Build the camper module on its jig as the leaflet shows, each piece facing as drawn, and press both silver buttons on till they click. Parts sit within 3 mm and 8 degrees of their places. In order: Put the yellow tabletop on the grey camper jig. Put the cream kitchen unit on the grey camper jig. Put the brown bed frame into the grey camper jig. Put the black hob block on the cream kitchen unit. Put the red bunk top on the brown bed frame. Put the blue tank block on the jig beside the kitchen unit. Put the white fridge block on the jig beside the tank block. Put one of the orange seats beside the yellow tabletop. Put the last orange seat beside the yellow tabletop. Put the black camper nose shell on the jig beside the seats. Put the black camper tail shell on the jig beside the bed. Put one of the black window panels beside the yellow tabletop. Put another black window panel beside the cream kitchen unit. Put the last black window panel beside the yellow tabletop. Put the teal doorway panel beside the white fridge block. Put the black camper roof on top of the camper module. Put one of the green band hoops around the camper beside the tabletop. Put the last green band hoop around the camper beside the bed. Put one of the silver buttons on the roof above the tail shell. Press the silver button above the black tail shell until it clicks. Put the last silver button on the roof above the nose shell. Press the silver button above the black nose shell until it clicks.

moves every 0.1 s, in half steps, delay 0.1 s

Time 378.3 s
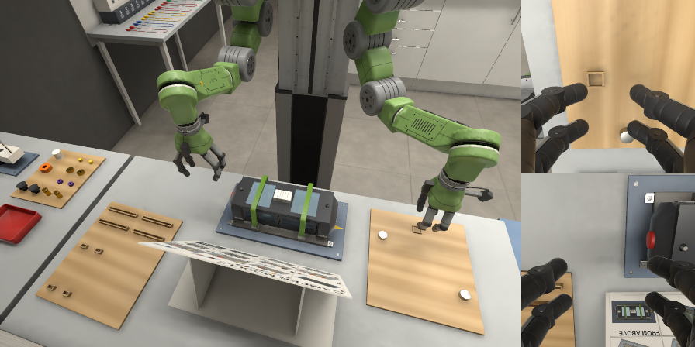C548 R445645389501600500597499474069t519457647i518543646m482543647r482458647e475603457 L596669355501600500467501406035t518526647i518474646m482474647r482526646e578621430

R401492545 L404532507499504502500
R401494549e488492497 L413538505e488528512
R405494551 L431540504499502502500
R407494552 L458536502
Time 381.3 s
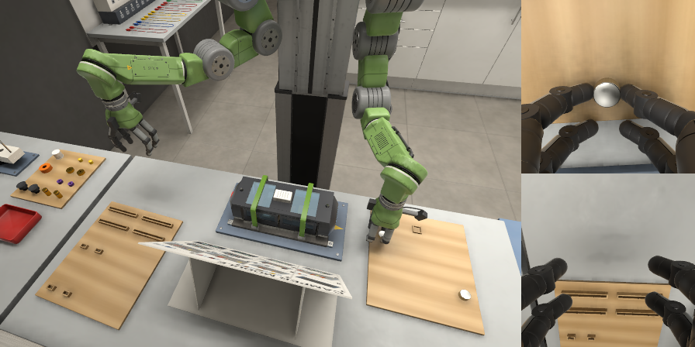C548 R398642413500600500597500474069t519457647i518543646m482543647r482457647e460598455 L573686357500600500463500407021t518517647i518480647m482485647r482517646e576629434

Lm500505500r500496501
Lm500505500r500495500
L501500503m500505500r500494500
Lm500505500r500494500
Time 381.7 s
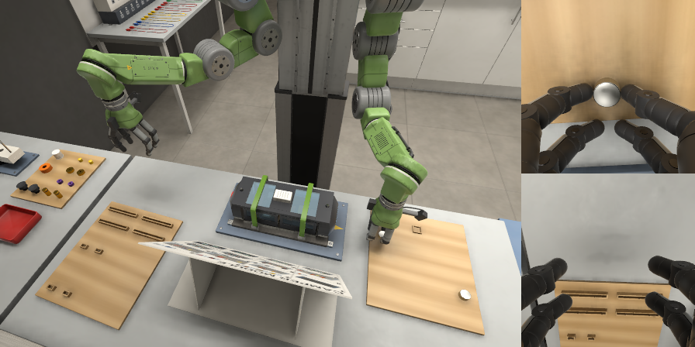C548 R398642413500600500597500474069t519457647i518543646m482543647r482457647e460598455 L573686357500600500463500407023t518518647i518479647m482491647r482512647e576629434

Lm500505500r500495500
Lr500494500
Lt500497499i500503500m500503499r500497499
Lt500493498i500508498m500507496r500492496
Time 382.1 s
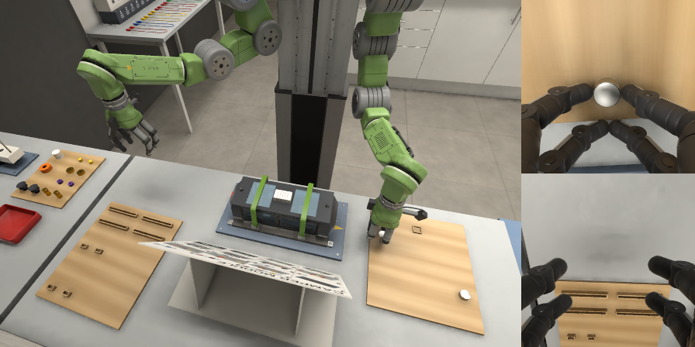C548 R398642413500600500597500474069t519457647i518543646m482543647r482457647e460598455 L573686357500600500463500407021t518517647i518480647m482494647r482508647e576629434

L501498503t500490497i500513496m500513494r500488494e500486500
L502488501t500490496i500514495m500513493r500487493e501486498
L500472500r500487494
R504502502 L496448500m500513494
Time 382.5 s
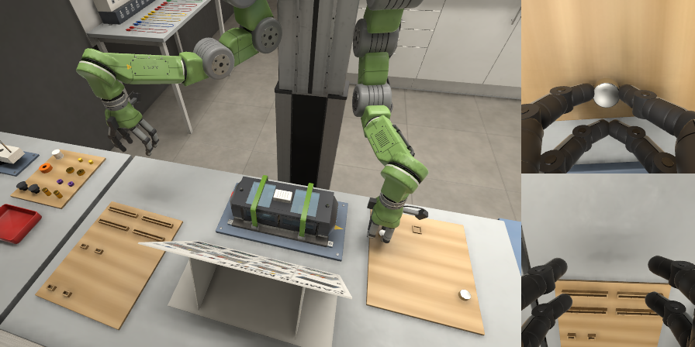C548 R398643413500600500597500474069t519457647i518543646m482543647r482457647e460598455 L573684357500600500463500407018t518515646i518481646m482496646r482507646e576626434

L490424498t500494498i500510497m500509496r500491496
L473410491t500495499i500508498m500507497r500493497
L454410485502498501500t500494498i500510497m500509496r500491496
L432426476t500492497i500511496m500510495r500490495
